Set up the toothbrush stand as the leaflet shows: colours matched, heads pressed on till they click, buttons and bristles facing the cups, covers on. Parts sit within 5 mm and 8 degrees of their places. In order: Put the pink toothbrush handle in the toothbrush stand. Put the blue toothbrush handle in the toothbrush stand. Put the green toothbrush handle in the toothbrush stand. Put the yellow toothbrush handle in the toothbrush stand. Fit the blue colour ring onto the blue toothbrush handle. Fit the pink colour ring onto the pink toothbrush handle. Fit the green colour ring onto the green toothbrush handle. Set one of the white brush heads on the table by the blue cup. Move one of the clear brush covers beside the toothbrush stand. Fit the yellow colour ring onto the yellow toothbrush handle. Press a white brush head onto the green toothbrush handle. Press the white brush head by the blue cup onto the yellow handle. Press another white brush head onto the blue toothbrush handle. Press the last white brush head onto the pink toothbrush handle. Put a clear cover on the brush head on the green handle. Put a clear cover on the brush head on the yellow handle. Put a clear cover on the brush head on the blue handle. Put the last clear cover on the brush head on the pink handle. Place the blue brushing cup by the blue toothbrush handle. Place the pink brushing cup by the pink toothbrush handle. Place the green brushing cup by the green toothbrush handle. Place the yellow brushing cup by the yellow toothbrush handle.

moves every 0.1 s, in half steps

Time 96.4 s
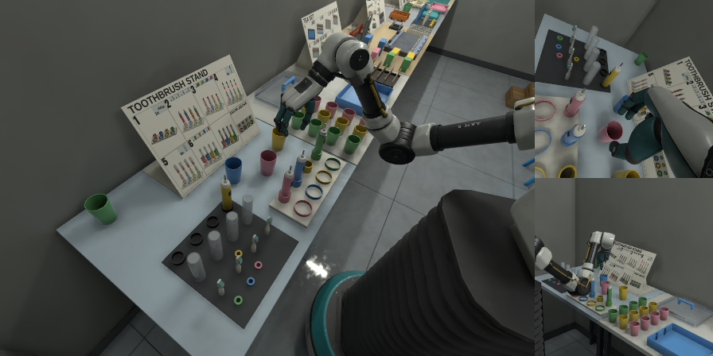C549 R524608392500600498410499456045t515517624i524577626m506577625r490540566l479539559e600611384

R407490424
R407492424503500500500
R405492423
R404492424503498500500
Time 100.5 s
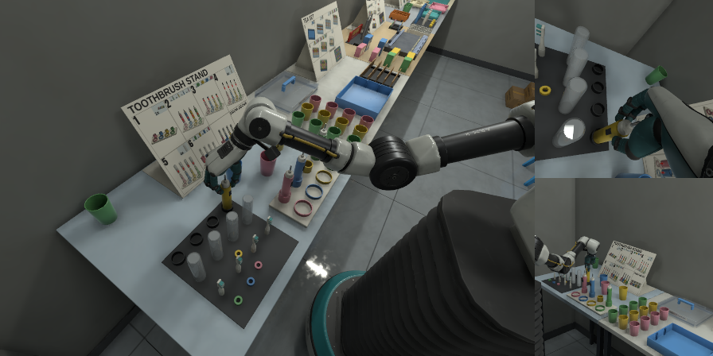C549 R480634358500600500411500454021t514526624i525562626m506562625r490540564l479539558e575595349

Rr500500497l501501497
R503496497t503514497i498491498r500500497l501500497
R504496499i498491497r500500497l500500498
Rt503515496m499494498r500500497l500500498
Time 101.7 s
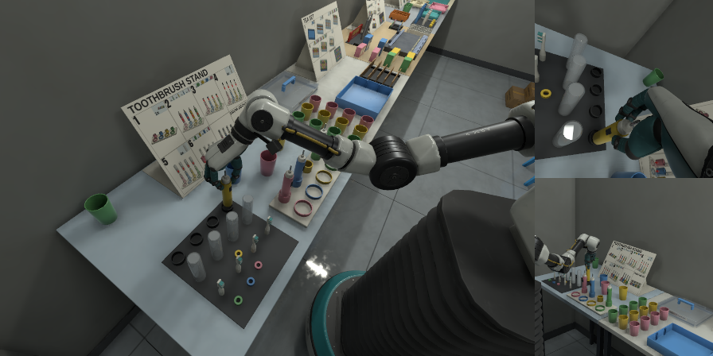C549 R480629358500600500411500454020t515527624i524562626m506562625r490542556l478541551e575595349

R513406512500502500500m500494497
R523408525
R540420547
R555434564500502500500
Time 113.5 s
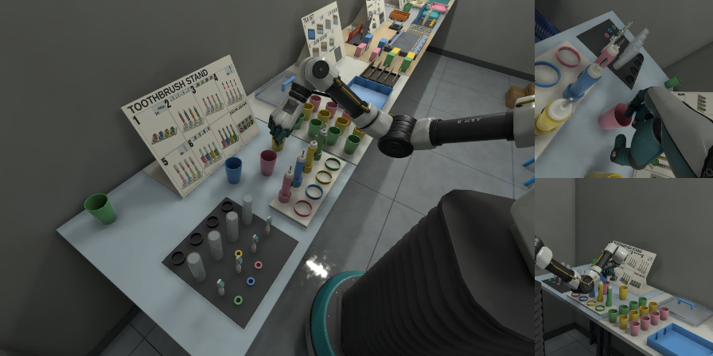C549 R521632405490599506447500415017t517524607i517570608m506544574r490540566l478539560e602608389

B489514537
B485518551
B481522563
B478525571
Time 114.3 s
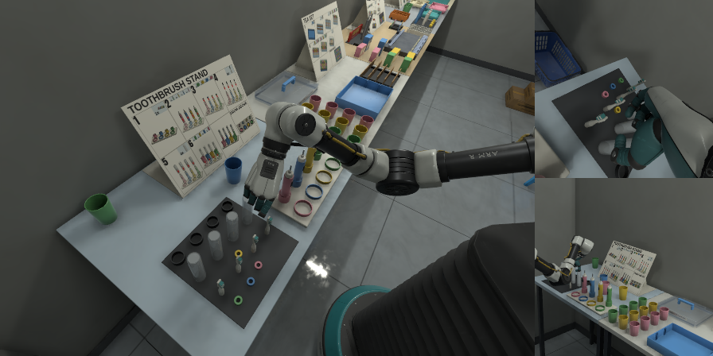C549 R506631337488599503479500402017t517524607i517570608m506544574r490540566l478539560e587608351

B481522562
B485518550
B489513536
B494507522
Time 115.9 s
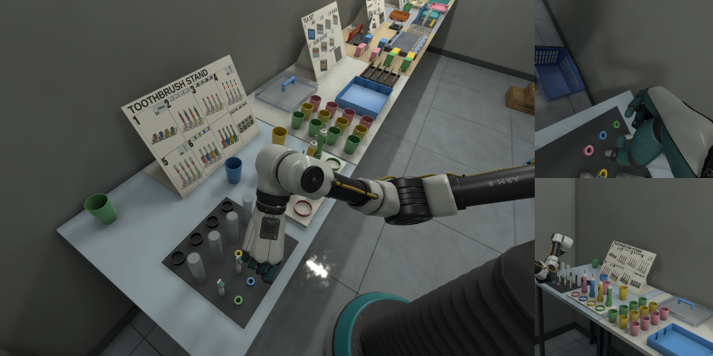C549 R507631306488599501496500400017t517524607i517570608m506544574r490540566l478539560e585608332

R490532493501492502500
R478558490499486504500
R472574489499480504500
R472584489500476506500
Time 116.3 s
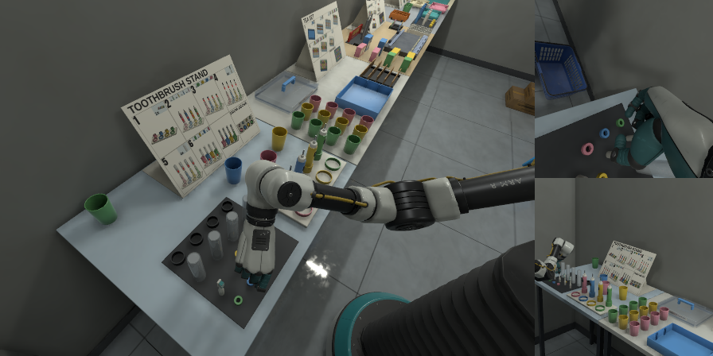C549 R502643304486599499506500400017t517524607i517570608m506544574r490540566l478539560e583607328

R479584492500478506500
R488570493500484506500
R497552497501490504500
R501526498
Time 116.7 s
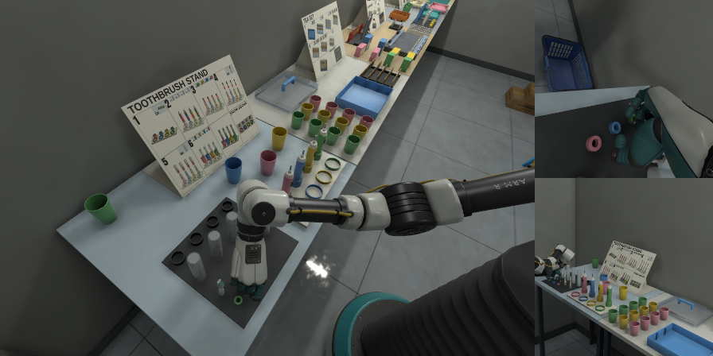C549 R499656303484599497516500401017t517524607i517570608m506544574r490540566l478539560e579602323

hold
hold
hold
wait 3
R504494501
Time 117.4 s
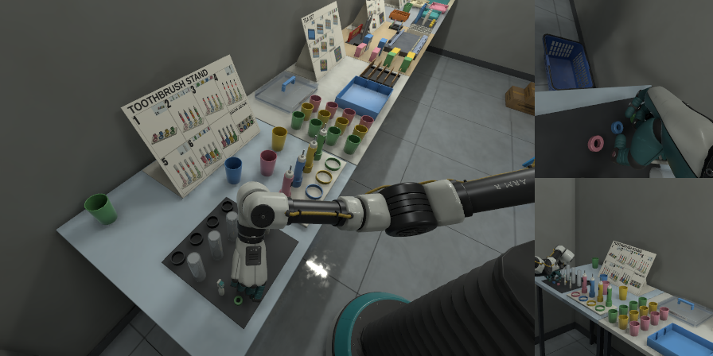C549 R499657303483599497516500401017t517524607i517570608m506544574r490540566l478539560e579602322

hold
hold
R502496499
hold
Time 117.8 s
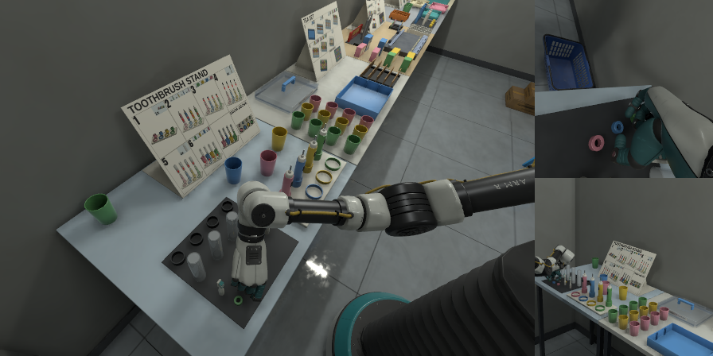C549 R499657303483599497516500401017t517524607i517570608m506544574r490540566l478539560e579602323

R501500498
R503506497
R503512497
R502514499
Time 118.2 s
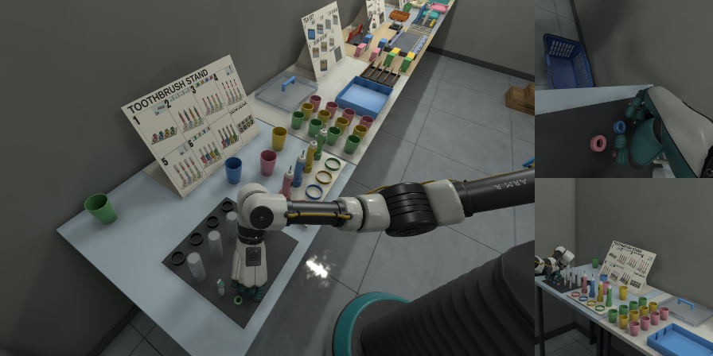C549 R499659303483599497516500401017t517524607i517570608m506544574r490540566l478539560e578602322

R502512499
R502506499
hold
R504498499
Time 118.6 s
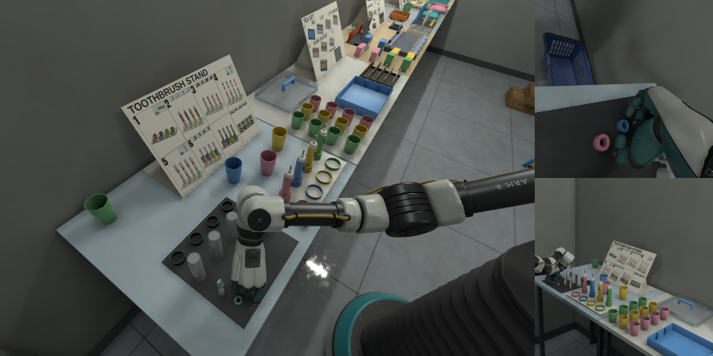C549 R499661303483599497516500401017t517524607i517570608m506544574r490540566l478539560e578601322

R504500499
hold
Rt500505500i500495500
hold
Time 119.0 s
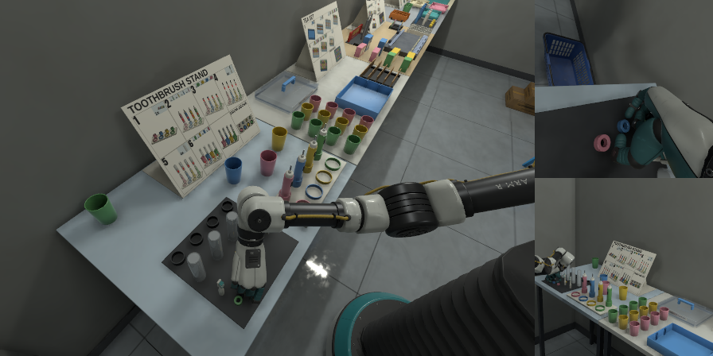C549 R499661303483599497516500401014t517527607i517567608m506544574r490540566l478539560e578601322

Ri501495500
Ri501495500
R504498499t501501499i501495500
Rt500502499i500495500
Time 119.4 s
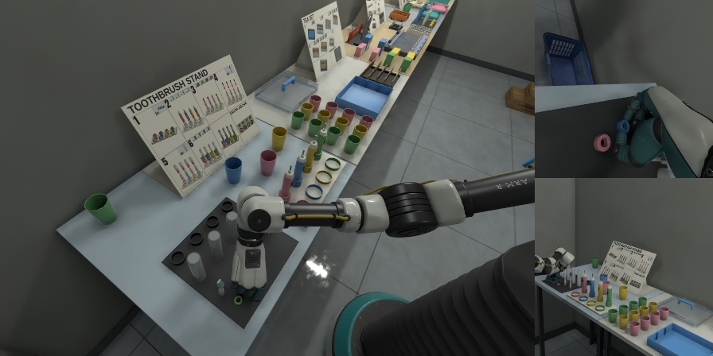C549 R499661303483599497516500401008t517529606i518561607m506544574r490540566l478539560e578601322

Rt500503500i500496501
Rt500501500i500499500r500500499l500500499
R502500499t500503498i500498498m500500497r500500497l501500497
R502500499
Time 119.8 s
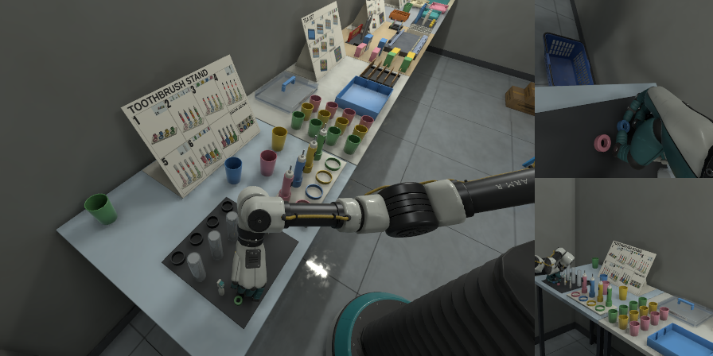C549 R499661303483599497516500401007t517530607i518561607m506544574r490540565l479539559e578601322

Rt501504498i501495499m500500497r500500497l501500497
Rm500500497r500500497
Rm500500497r500500497l500500498
Rt500503499m500500497r500500497l500500498
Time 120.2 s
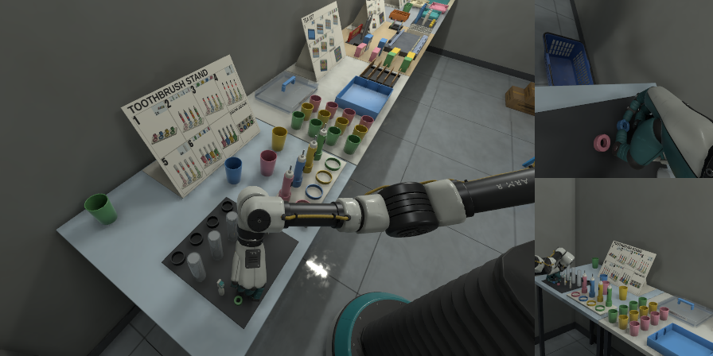C549 R499661303483599497516500401006t518531606i518561608m506544569r490540561l479539556e578601321

hold
R504496499m500500497r500501498l500501498
R504482499
R504464499
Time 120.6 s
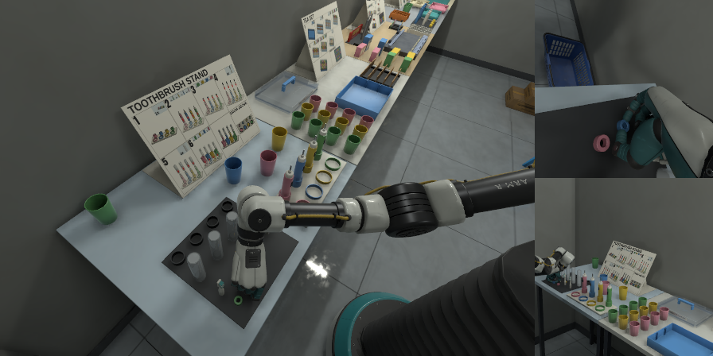C549 R499660303483599497516500401006t518531607i518560608m506544566r490541559l479540553e578601322

R505436503t499503498m500501499r499501499l500501499
R506416507
R511406518
R517404529i501495497r500501499
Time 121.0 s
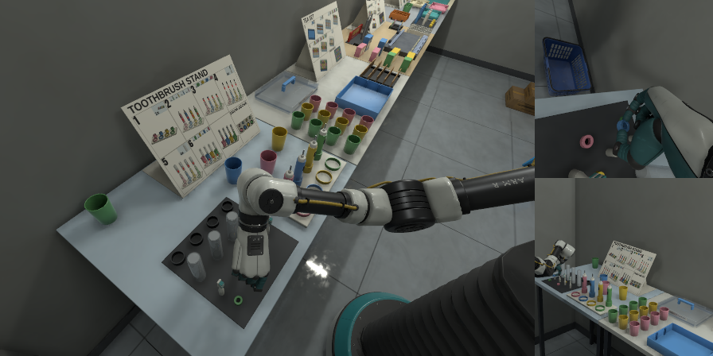C549 R500647304483598497516500401006t518532607i518561608m506545565r490541558l478541552e580603325

R525410549500500500500
R531416564
R538426581
R541438592
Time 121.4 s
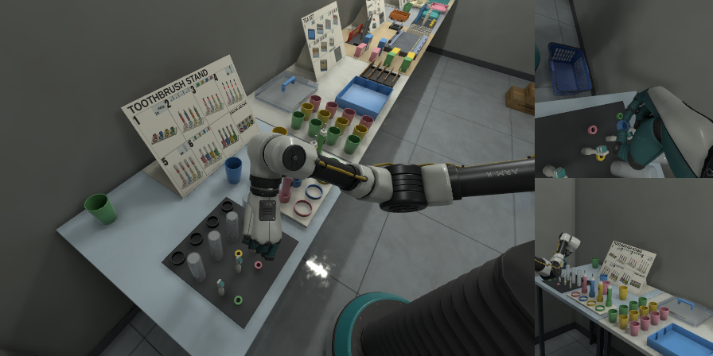C549 R506631318482598498516501401006t517532607i519561608m506545565r490542557l478541552e582603337

R545450599
R547460603
R548464603
R549466604
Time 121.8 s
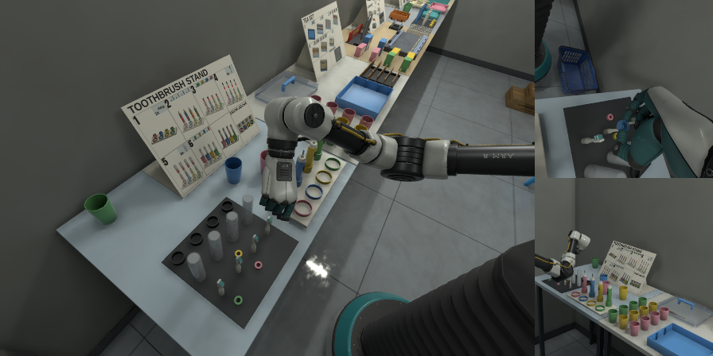C549 R514624337483598498516500401006t517532607i518561608m506545565r490542557l478541552e589599357

R547466603
R547468605
R547468605
R550468606
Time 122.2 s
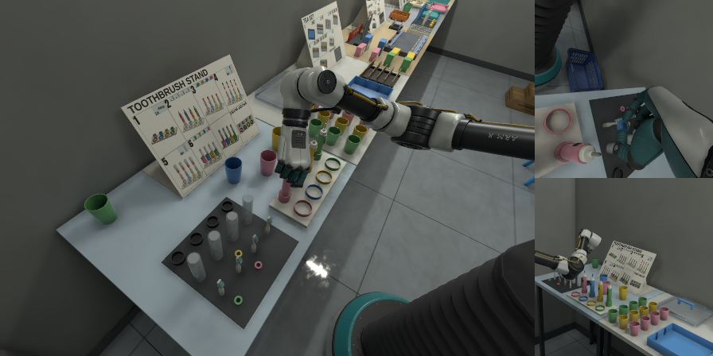C549 R522618357483598498516500401006t517532607i518561608m506545565r490542557l478541552e599589375

R550468606
R549472604
R545482599
R540494588
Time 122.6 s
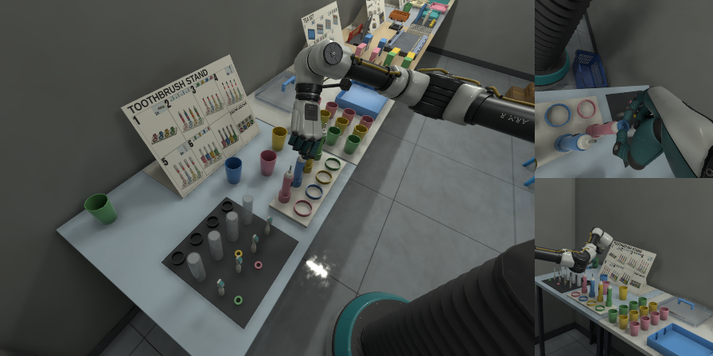C549 R531614377483598497516500401006t517532607i519561608m506545565r490542557l478541552e609574388

R530512560
R518524534
R509522510
hold
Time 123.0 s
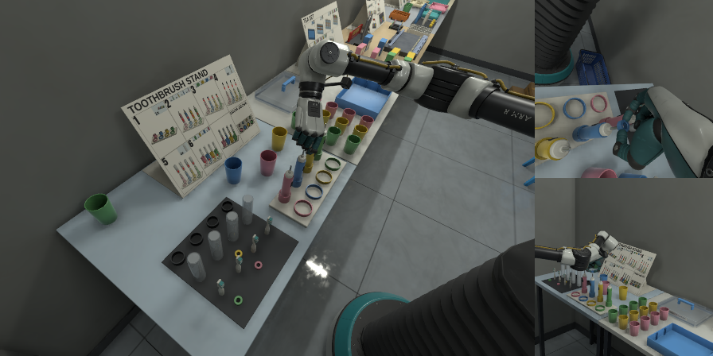C549 R533618383483598497516500401006t517532607i518561608m506545565r490542557l478541552e611570390

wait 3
R504496499
hold
R504498499
R503500497t500502499
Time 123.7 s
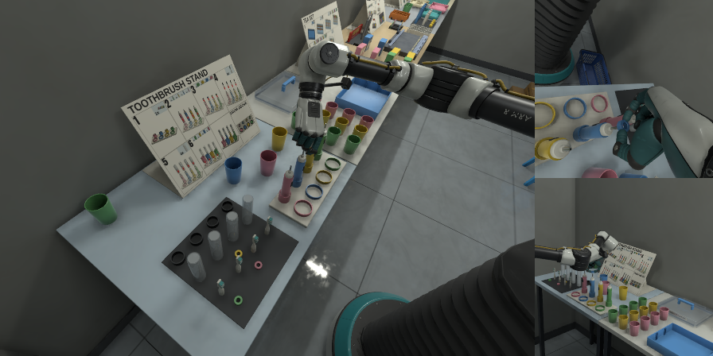C549 R534618383483599497516500401006t517532607i518561608m506545565r490542557l478541552e611570390

R503504497
R503508497
R504510499
R504510499
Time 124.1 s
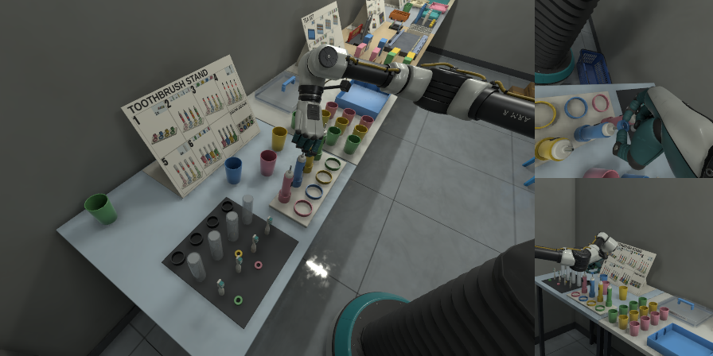C549 R534621383483599497516500401006t518532607i519561608m506545565r490542557l478541552e611571390

R502510499
R501510498
R503510497
R503510497
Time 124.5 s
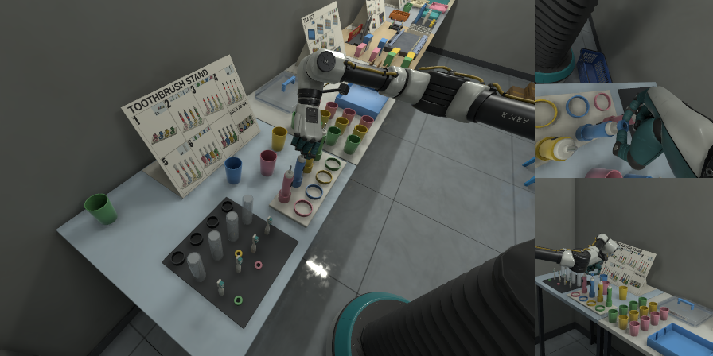C549 R533623383483599497516500401006t518532607i519561608m506545565r490542557l478541552e611573389

R503508497
R503508497
R503508497
R504510499
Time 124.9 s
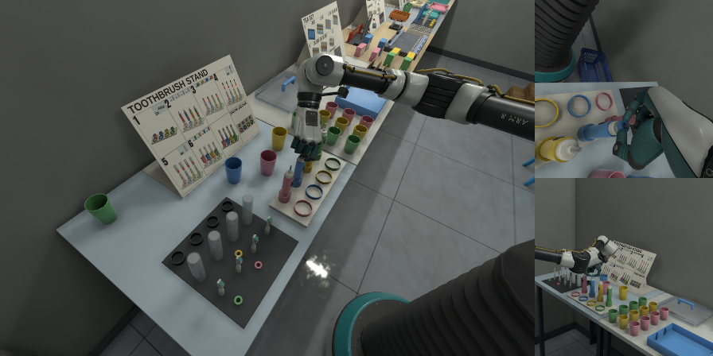C549 R534625383483599497516500401006t518532607i519561608m506545565r490542557l478541552e611574389

R502510499
R503508497
R503504497
hold
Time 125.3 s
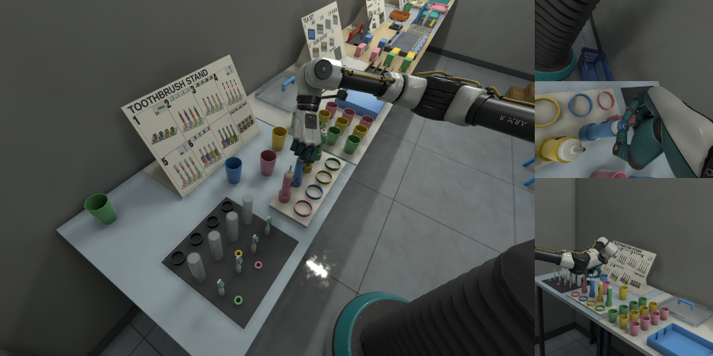C549 R534627383483599497516500401006t518532607i519561608m506545565r490542557l478541552e611575388

hold
R503496497
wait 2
Rt500501500i501496498
Rt500501500i500499500
Rt500498500i500502500
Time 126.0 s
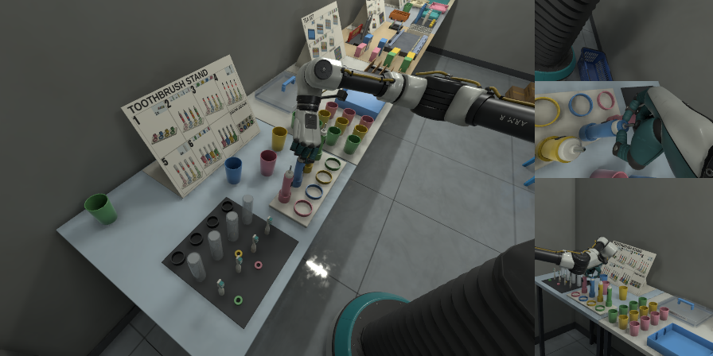C549 R534627383483599497516500401007t518531607i519561608m506545565r490542557l478541552e611575388

Rt500496500i500504500
Rt500495501i500504500
Rt500497500
Rt500500499
hold
R503492497t499498499i499504499m500499503r500500502l500500502
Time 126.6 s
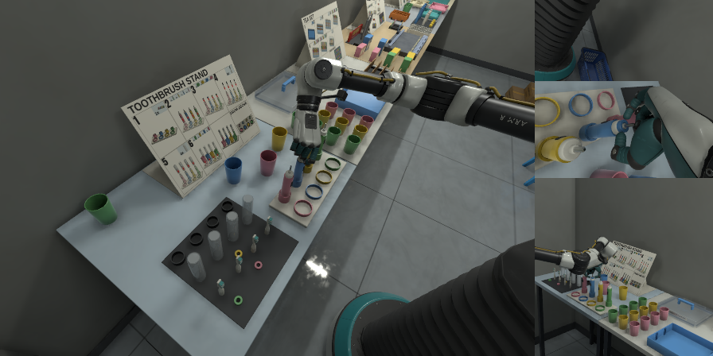C549 R534627383483599497516500401013t518527607i519566609m506545565r490542557l478541552e611575388

R503474497m500499505r500499504l501498503
R501456498500502500500m500500506l500499503
R499442496500508500500i499501500m500500506
R495442491499518498500r500500502l500500502
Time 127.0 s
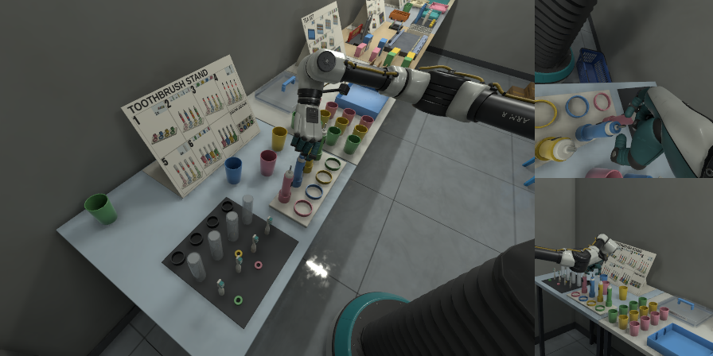C549 R533621383483599498514500401017t517525606i517569608m506544572r490541561l478540555e611572390

R484454482501530496500r500500502
R476470476501538496500m500500501r500500502
R469486472500542494500r500500502l500500502
R467494472498542494500r500500502
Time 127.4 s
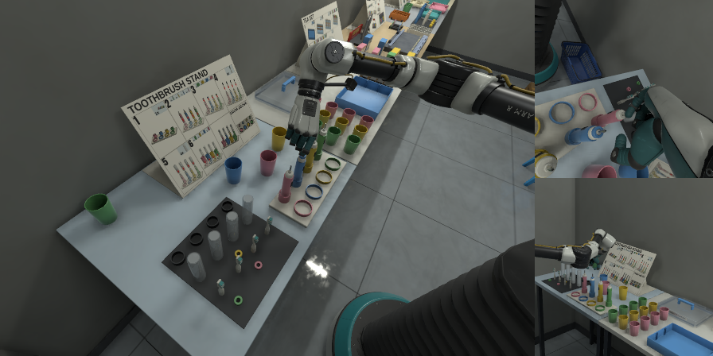C549 R529615380486599502492501400017t517525606i517569608m506544574r490541564l478540557e613567391

R466498470498542494500r500500502
R469498472499542496500l501500501
R471500473499544496500r500499501
R472502475496544495500l501499501
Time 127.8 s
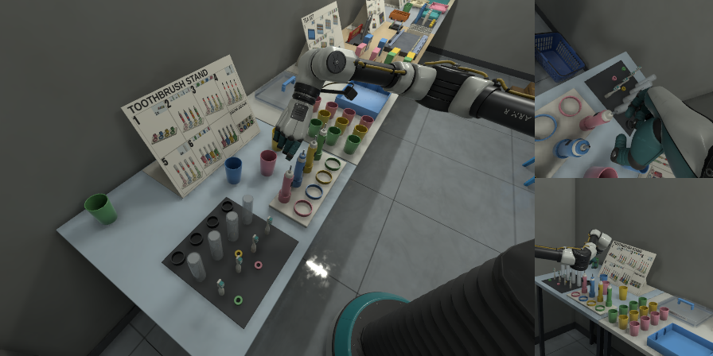C549 R523616375491600504465500406017t517525606i517569608m506544574r490541566l479540559e612570390

R472502475496542495500
R472502475496542495500
R474502474497542497500
R476504474497544497500
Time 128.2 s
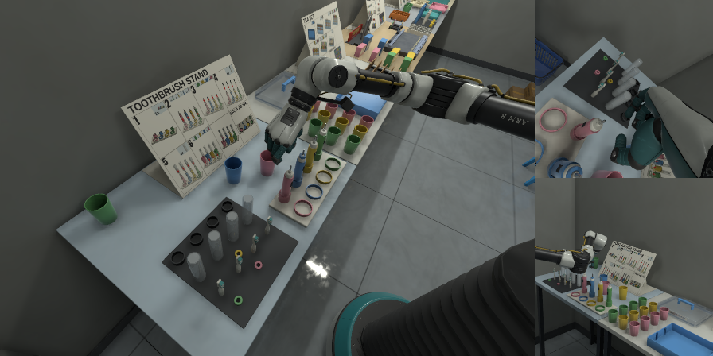C549 R517617371496600503441500419017t517525606i517569608m506544574r490540566l479539560e611574389

R480504473497544497500
R480504473496544495500
R481502472495542497500
R481502470495542497500
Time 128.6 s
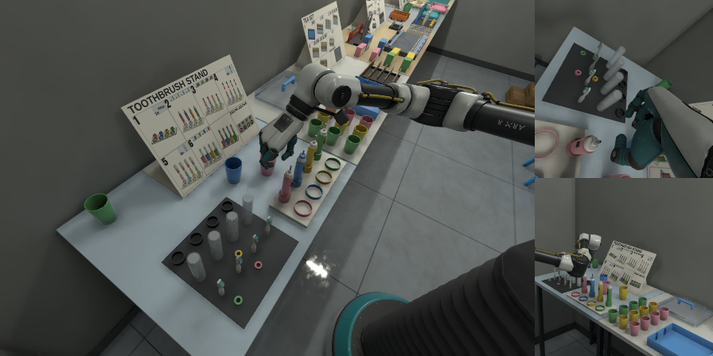C549 R513618366499600501421500439017t517525606i517569608m506544574r490540566l479539560e611580387

R483504471495542497500
R483502471495544497500
R485504471495544497500
R487502468493544498500
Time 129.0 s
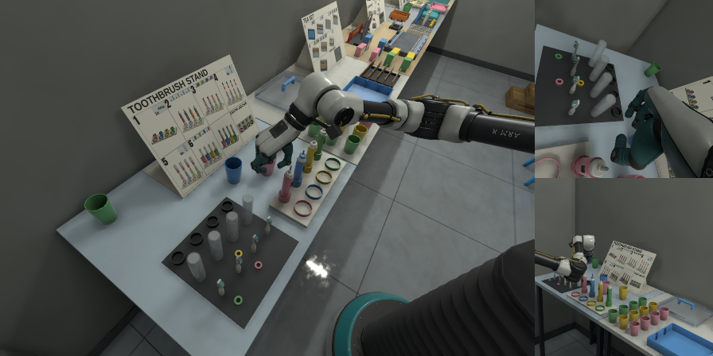C549 R510619361501600498407500464017t517525606i517569608m506544574r490540566l479539560e609588382

R487504468494542500500
R489504468494542500500
R489504468496542499500
R491502467494542500500
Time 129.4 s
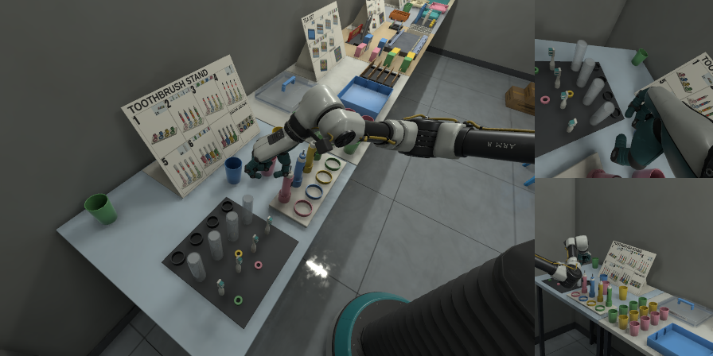C549 R507620355500600493400500491017t517525606i517569608m506544574r490540566l479539560e607598374

R491504467494542500500
R491504467494544500500
R492504465496544499500
R493502462496544501500
